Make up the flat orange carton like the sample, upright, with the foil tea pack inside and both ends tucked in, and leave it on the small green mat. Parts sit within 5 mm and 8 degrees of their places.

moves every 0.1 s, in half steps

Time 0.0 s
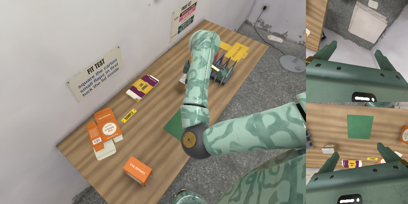C557 R539639361500600500459500409110e531609294 L423609197499600500459500409110e468566141

hold
B500497498
B500489492
B501479484
B501469476
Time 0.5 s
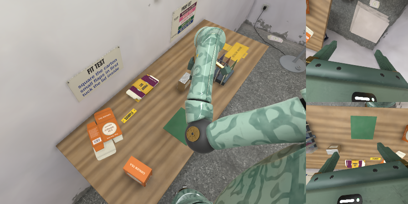C557 R545638366500600500456500410110e534609299 L424609207499600501456500410110e468566148

R504504509 L505496511 B501460469
B501453464
B501449462
B501448460
B501448460
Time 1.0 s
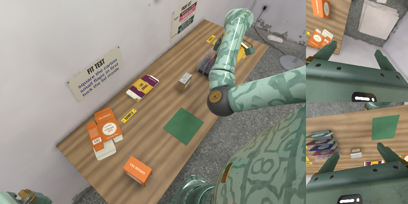C557 R572639390500600500446500416110e554609325 L433609247499600500445500416110e468566185

B500451463
B500456467
B501464472
B501473479
B501483487
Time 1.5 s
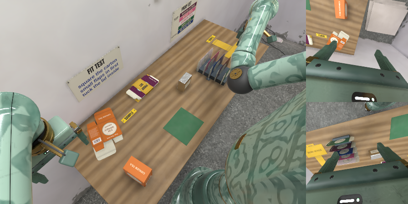C557 R601639409500600500436499423110e574609346 L446608284499600500436499423110e473566216

hold
hold
hold
hold
hold
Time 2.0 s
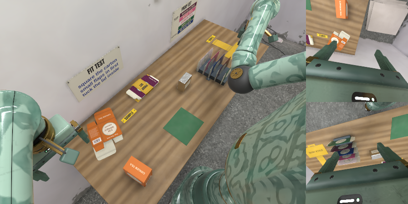C557 R601638409500600500436500423110e575609347 L445609284499600500435500424110e473566218

hold
hold
hold
hold
R498498502500498500500
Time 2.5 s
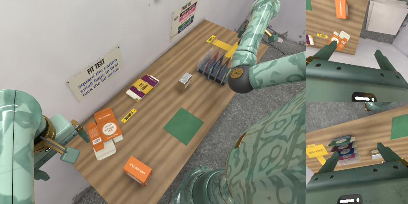C557 R601638409500600500436500423110e575609347 L445609284499600500435500424110e473566218

R495496505502496500500
R488492509504490501500
R480486511506486501500
R472482514506480501500
R465478520509476502500e498498502
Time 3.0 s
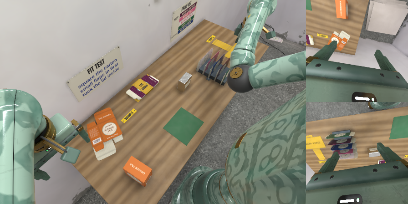C557 R596635412499600504446503416110e574608347 L445609284499600500435500424110e473566218

R458474523511472502500e500500502
R450470523513466501500e498498500
R442464523515462501500e496496499
R433458521516456499500e496496499
R424454519518452498500e496494499
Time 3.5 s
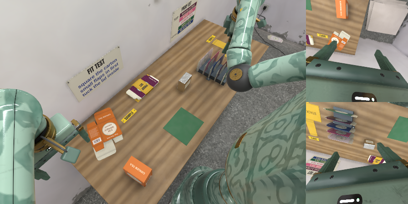C557 R581626419496599516479515403110e573607347 L445609284499600500435500424110e473566218

R417452516518448498500e493494497
R410448509520444498500e493494497
R404446502521440495500e493494497
R398442493523436493500e493494495
R392440483525432491500e493494495
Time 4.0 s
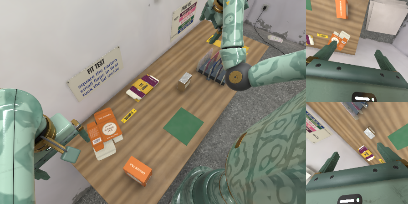C557 R555611419488594531534534412110e571605347 L445609284499600500435500424110e473566218

R385440470526428488500e493496495
R384444458528424488500e497500495
R391448450533418491500e505508497
R415460457544416486500e526526505
R460474484561420468500e551544520
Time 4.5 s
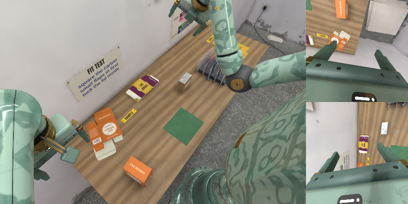C557 R528598409472583548585544472110e572606346 L445609284499600500435500424110e473566218

R500484518577426442500e571550534
R521486538591434421500e583550541
R518484535599438409500e593548541
R506482517603440398500e599540542
R494476501614444383500e606532544
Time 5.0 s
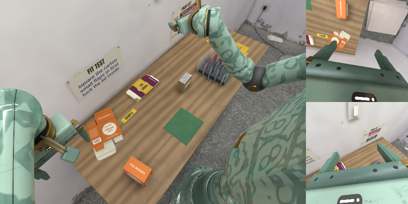C557 R530594415482544588589469534110e594618356 L445609284499600500435500424110e473566218

R486474481625452370500e610522546
R475476452637460366500e611508548
R459468417648468380500
R448436391652470420500
R445398381642462467500e539454575
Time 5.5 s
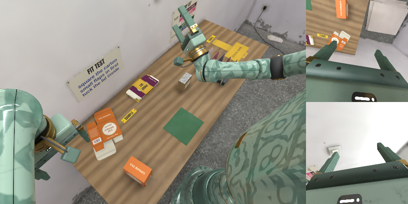C557 R520582395448447567504420440110e619619370 L446608284499600500435500424110e473566218

R450384382622454496500e510442576
R454400383608448499500e495432573
R456438393600450488500e493426569
R457482413596460473500e496422566
R456520446592474462500e499420560
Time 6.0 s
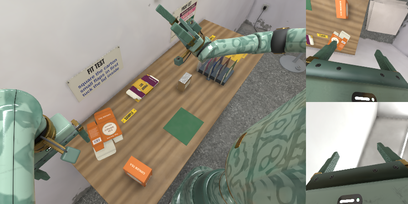C557 R508567368428435476534497406110e620602388 L445609284499600500435500424110e473566218

R458544485589492456500e503420553
R465548508588506464500e504424544
R477538497597510485500e495434534
R491528459609502511500
R508530412620486533500
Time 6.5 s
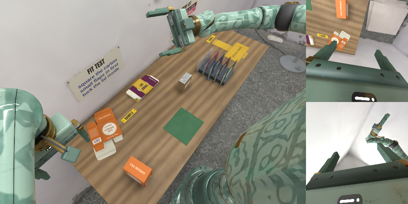C557 R501579362420484442532571437110e619584398 L445609284499600500435500424110e473566218

R523538382626468550500
R537550377626456561500
R548562389621448566500e464460506
R554572410615440567500e466456505
R555576435607436567500e470458504
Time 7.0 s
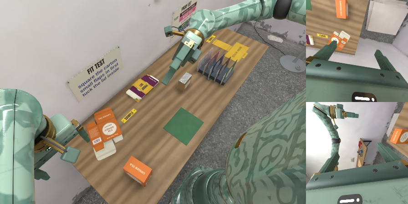C557 R512596335450528418478588543110e611574400 L445608284499600500435500424110e473566218

R552578458602432564500
R551578479595430561500
R545574498588428555500
R540570516584426549500
R533562530580426546500
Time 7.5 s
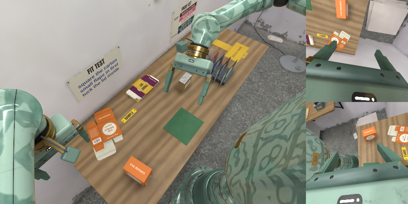C557 R524616333473572436413510548110e604563400 L445609284499600500435500424110e473566218

R527554539574428541500e483464498
R520544547569430534500e483468496
R513534552566432529500e483464496
R510526555563434525500e482466494
R506516556558438522500e491468496
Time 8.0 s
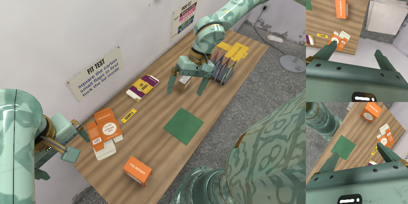C557 R528626347478594473406472479110e600554399 L445609284499600500435500424110e473566218

R503510553553444517500e489470494
R499504551550448514500e489474494
R498500548545452511500e490474494
R495496544541458508500e490478494
R496494538538464506500e495480497
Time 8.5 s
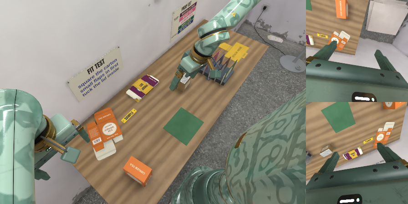C557 R528627360472596503430482430110e598547398 L445608284499600500435500424110e473566218

R495490532532468505500e495480495
R496492528527474502500e495486497
R495492524523478501500e498488498
R496494517519482502500e498492498
R499496513513488501500e497490497
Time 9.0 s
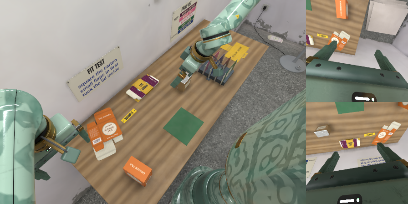C557 R526625367468593517448498415110e597544397 L445609284499600500435500424110e473566218

R499494506508494500500e500492500
R500496502504496501500
hold
hold
L500500502500504500495
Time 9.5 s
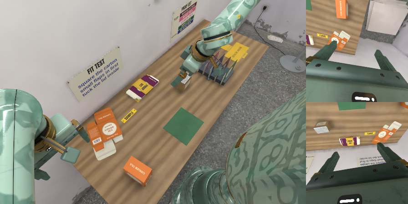C557 R526624367467592519450500413110e597543397 L445609284499600500435500424110e473566218

L499502506500520500500
L499506513500540500494
L498512521500566502500
L496516529502588502495
L497518533502598502500
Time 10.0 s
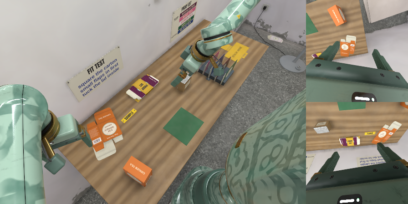C557 R526624367467592519450500413110e597543397 L445612290499600501405500470095e473570223

L495518534500600502495e504536536
L495518534501602504500e505538540
L497518533501602504495e507536540
L495516534501602504500
L495518534501602504495
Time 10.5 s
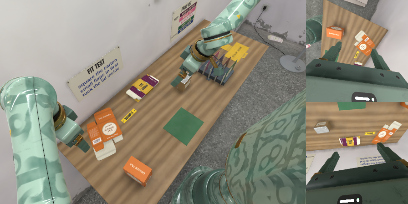C557 R526624367467592519450500413110e597543397 L443617299499600502420498560080e475579233

L497518533501602504500
L497518533501602506495
L495518534501602506500
L495518534501602506495
L497518533499602506500e518524543
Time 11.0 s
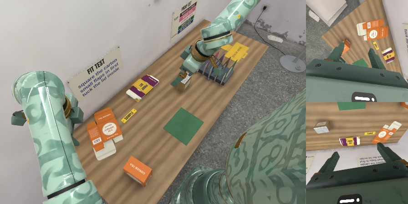C557 R526624367467592519450500413110e597543397 L442622308498600504502496600070e478585244

L497518533499602506496
L495518534499602506500
L495518534499600506500
L495516534501592506500
L497516531501582506500
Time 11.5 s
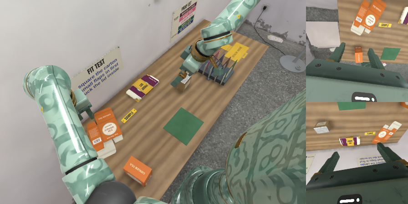C557 R526624367467592519450500413110e597543397 L441627317498600506579498561066e482588255

L497512525501552506500
L498508517501524504500
L498504509500508502500
hold
hold
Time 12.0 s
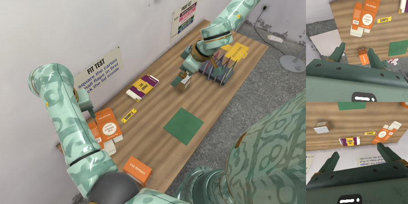C557 R526624367467592519450500413110e597543397 L440629321497600506589500545066e483588259

L502498498
hold
hold
R500504500e498502498 L500504500e500506502
R500512500e498508498 L500512500e498514500
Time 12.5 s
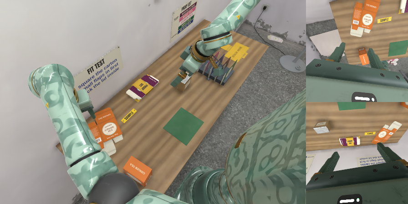C557 R526625367467592519450500413110e597543397 L440630320497600506589500546066e483588258

R502522500e498520498 L502522500e498522498
R502530498e498528500 L500528500e498528498
R500536500e496536501 L500536500e498536498
R500544500e496542501 L500546500e498542498
R500550500e494546501 L502550500e498544498
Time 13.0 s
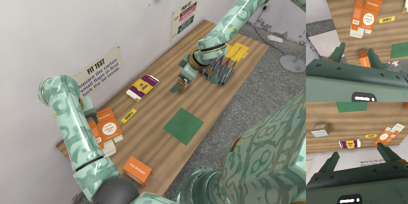C557 R526635367467592519450500413110e596551397 L440640320497600506589500546066e482597258

R500544498e494542501 L502544500e498540498
R502536500e496536501 L500536500e496536499
R502534500e498536502 L500534498e496538499
R502536500e498538502 L502534498e496538499
R500534500500500498500e497534503 L502534500e496536499
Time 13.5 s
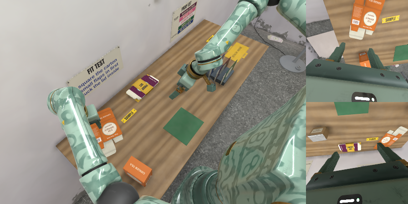C557 R526645367467592519450500413110e595562398 L440649320497600506589500546066e482607257

R500536500e496534501 L500536500e494536499
R500536500e497536503 L500538500e494538499
R502536498e497538503 L500536500e494540499
R502536500e497538505 L502536500e494540499
R502538500e497538505 L502538500e493540497
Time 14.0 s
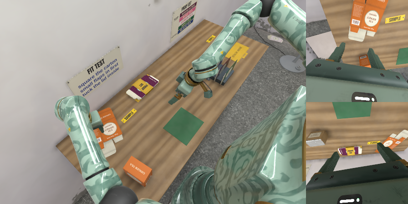C557 R526655367467593519450500413110e594572399 L440660321497600506589500546066e480618257

R500538500e497538505 L502538498500500498500e493540497
R500540498e495542505 L500540498e494542499
R500540500e495540505 L500540500e493542497
R500538500e497538505 L502538500e493542495
R502540500e495540505 L502540500e493542495
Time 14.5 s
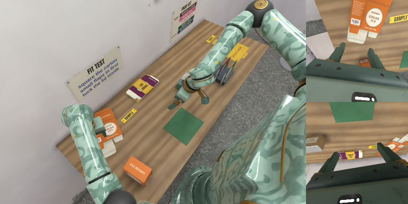C557 R526667367467593519450500413110e593583400 L440672320497600506589500546066e478629256

R502538500e495540505 L500540500e493542497
R502540500e495540505 L500540500e491542498
R500540500e495540505 L500538500e491542496
R500540498e493542506 L502538498e490544494
R500540498e493542508 L502540498e490544494
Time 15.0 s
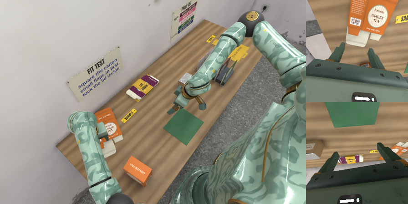C557 R526677367467593519450500413110e591593402 L440681320497600506589500546066e476641255

R502540500e493542508 L500540500e489542496
R502540500e493540508 L500540500e489542496
R500540500e493540508 L502540500e489542494
R500538500e493542508 L502540500e486540493
R502534500e493538508 L502534500e484536493
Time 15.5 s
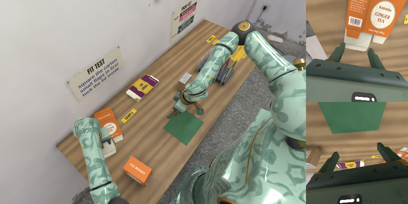C557 R526689367467593519450500413110e590605404 L440694321497600506589500546066e473652253

R502526500e495532507 L502526498e484532493
R500516498e497520505 L500514500e489518494
R502506498 L500506500e493506495
Le497498497
hold
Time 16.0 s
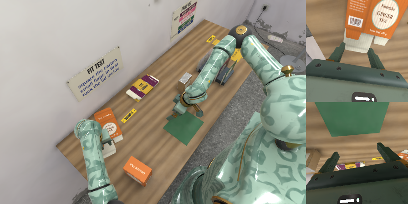C557 R526692367467593519450500413110e589609405 L440696321497600506589500546066e470656252

hold
R500502500
hold
L505520495
L510554492500500502500
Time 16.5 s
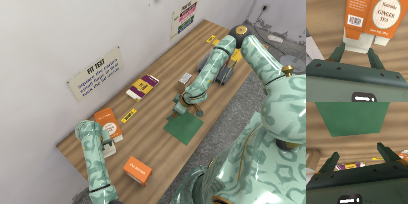C557 R526692367467593519450500413110e589609405 L441700320497600506589500546066e471657251

L508562492
L505546495
L502522498
L502508500
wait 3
L500504500
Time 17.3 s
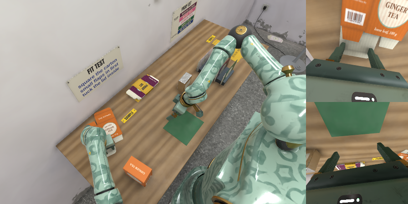C557 R526692367467593519450500413110e589609405 L441708319496600506589500546066e473662250

hold
L500506500
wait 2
L504506501500498500500
L519506510500496500500
L539506520500492500500
L562506532500486500500
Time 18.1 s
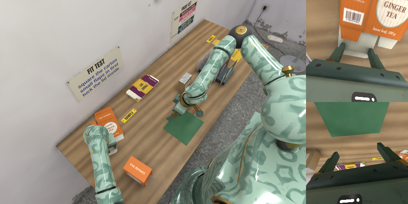C557 R526692367467593519450500413110e589609405 L444708320496600506588500547066e473662251

L578506536500482500500
L582506537500482500500
L581506534500480498500
L580506528502480498500
L576506522502480498500
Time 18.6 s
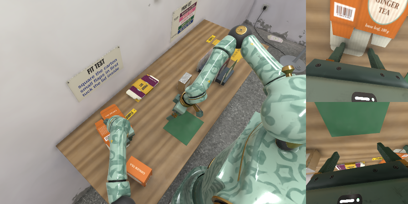C557 R526692367467593519450500413110e589609405 L465708330494600505578502563066e476664256

L574506519501480496500
L571506515501480496500
L567506508501480496500
L566508504501480496500
L563508499501480496500
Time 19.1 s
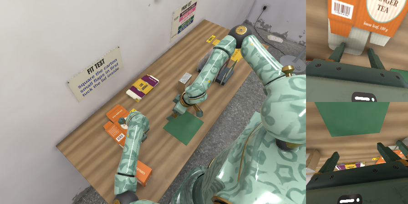C557 R526692367467593519450500413110e589609405 L482708333493600504565501576066e477665260

L560508495501480496500
L559508489501480496500
L552510487502482498500
L542510485500486498500
L530508487501488496500
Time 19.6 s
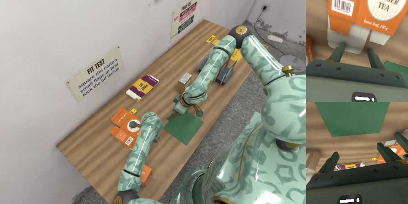C557 R526692367467593519450500413110e589609405 L495708331492600503553502585066e478665261

L519508492
hold
hold
L502506498
L500490500500500498500
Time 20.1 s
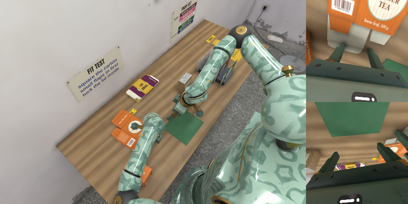C557 R526692367467593519450500413110e589609405 L497708330493600503551501586066e478665261

R497500497500500502492 L495472503496500499506
R486500485500502502500 L480450521494502499500
R473500469500502500484 L465442538491502498514
R452500447500502500500 L452452553489504498500
R438500430500504500492 L446468561490504500513
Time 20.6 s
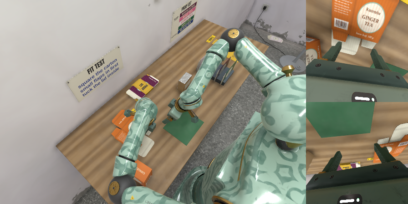C557 R518692359467592520449500414086e580610401 L488696340494600495553507585097e475654271

R430500421 L443476566492504502500e525476568
R430500421500504502492 L445480565492502502513
R430500423 L456486553494502501500
R430500421500504502494 L467490538496502501500
R428500422 L482496520
